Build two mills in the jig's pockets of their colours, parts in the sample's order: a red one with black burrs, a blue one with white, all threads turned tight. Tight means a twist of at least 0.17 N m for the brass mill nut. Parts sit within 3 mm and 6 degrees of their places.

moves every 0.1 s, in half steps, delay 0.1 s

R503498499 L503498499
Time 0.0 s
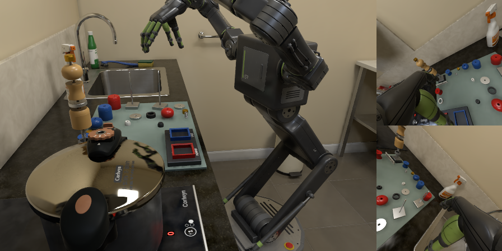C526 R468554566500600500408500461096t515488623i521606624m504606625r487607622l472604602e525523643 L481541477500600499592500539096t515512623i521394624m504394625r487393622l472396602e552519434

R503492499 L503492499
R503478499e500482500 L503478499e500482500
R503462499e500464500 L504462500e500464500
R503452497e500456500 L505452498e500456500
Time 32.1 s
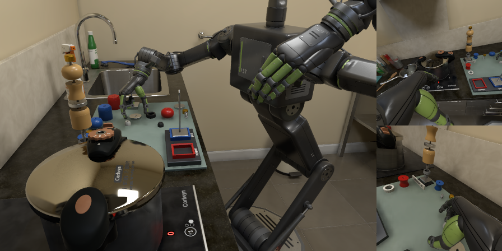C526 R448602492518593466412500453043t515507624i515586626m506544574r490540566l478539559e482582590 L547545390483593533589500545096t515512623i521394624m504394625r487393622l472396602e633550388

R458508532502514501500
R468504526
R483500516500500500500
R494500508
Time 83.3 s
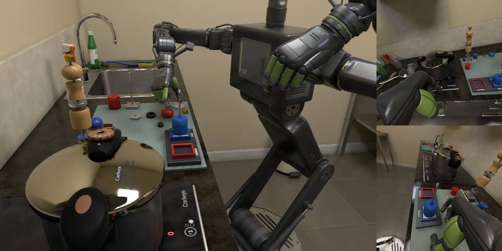C526 R488591487533593485461499408035t515512613i515582615m507543574r490540566l479539559e477549595 L547545391483593534589500545014t515473624i515433626m506457574r490460566l478461560e634551388

R499512601501504498500t500504500i500496498m500500499r500500499l500500499
R500510599501502498500t500508499i501492498m500500497r500500497l500500498
R499512601501504498500t500498500i500502500m500500501r500500501l500500501
R498512598t500500499i500500499m499500500r500501500l501500500
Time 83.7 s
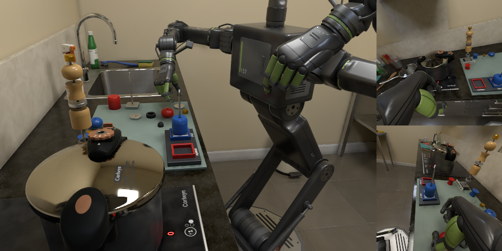C526 R487594509534593484458500409024t515519612i516574613m507543572r490540564l479539558e494550616 L547546391483593534589500545014t515473624i515433626m506457574r490460566l478461560e634551389

R498516598501502498500t501503499i501498498m500500497r500501498l500501498
R499520592499502497500i501495498m500500497r500500497l501500497
R498526585t500495498i499505499m500500502r500500502l500500502
R498532564500502500500i499507500r500500502l500499502
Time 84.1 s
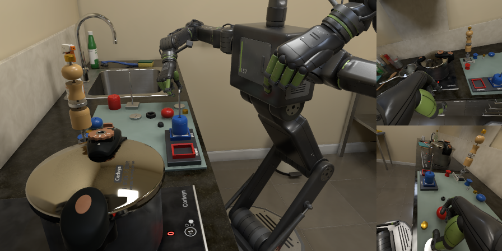C526 R487598530534593482455499411022t516521611i516573610m506543571r490540563l479539557e515549629 L547545391483593534589500545014t515473624i515433626m506457574r490460566l478461560e634551389

R498538538r500500502e533502515
R500538518r500500501l500500501e511504506
R497530505e497502501
R497518501e494500499
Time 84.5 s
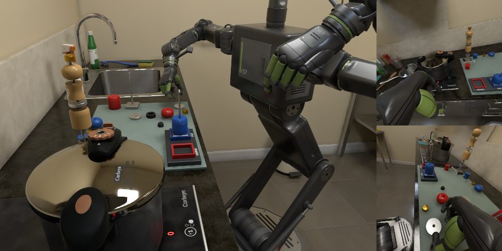C526 R487606538533593482454500411033t515513609i515580611m506544574r490540566l479539559e520549630 L547545391483593534589500545014t515473624i515433626m506457574r490460566l478461560e634551388

Re497500501
hold
hold
hold
hold
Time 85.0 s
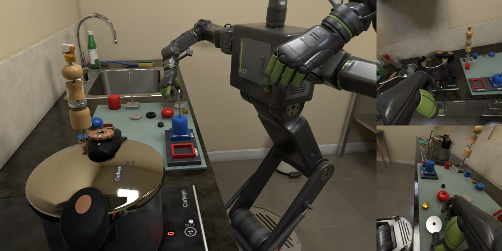C526 R487608538533593483454500411033t515513609i515580611m506544574r490540566l478539560e519549630 L547545391483593534589500545014t515473624i515433626m506457574r490460566l478461560e634551388

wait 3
R499500497
hold
hold
R506516497
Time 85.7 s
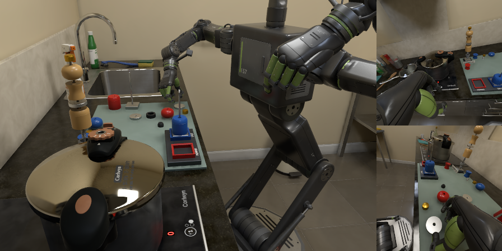C526 R487608538533593483454500411033t515513609i515580611m506544574r490540566l478539560e519549630 L547545391483593534589500545014t515473624i515433626m506457574r490460566l478461560e634551388

R512532495
R512534495
R509526496
hold
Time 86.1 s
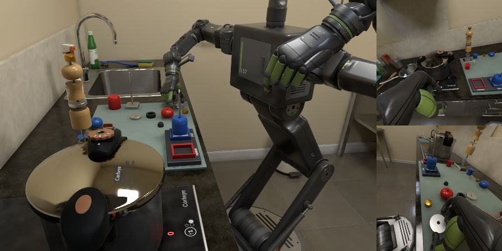C526 R489615536533593483454500411033t515513609i515580611m506544574r490540566l478539560e517549629 L547545391483593534589500545014t515473624i515433626m506457574r490460566l478461560e634551388

R502502501
hold
R500500500
hold
hold
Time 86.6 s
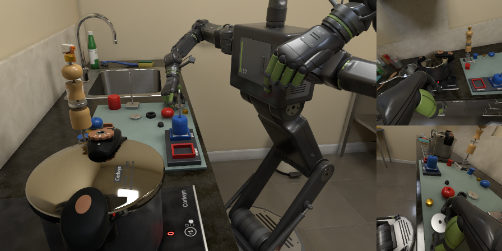C526 R490616536533593483454500411033t515513609i515580611m506544574r490540566l478539560e517549629 L547545391483593534589500545014t515473624i515433626m506457574r490460566l478461560e634551388

Rt501505498i501495497
Rt501506497
hold
Rt501504499i501495499
Rt500499500i500499500
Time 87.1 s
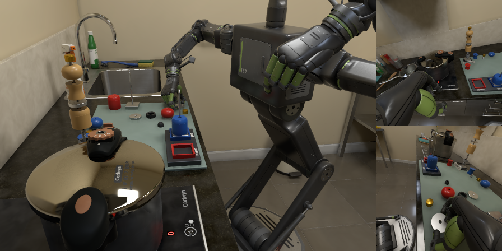C526 R489616536533593483454500411026t516518607i516576608m506544574r490540566l478539560e517549629 L547545391483593534589500545014t515473624i515433626m506457574r490460566l478461560e634551388

Rt500503499i500496499m500500499r500500499l500500499
Rt500508498i501493498m500500497r500500497l501500497
Rt501511498i502490497
R498496499m500500497r500500497l501501497
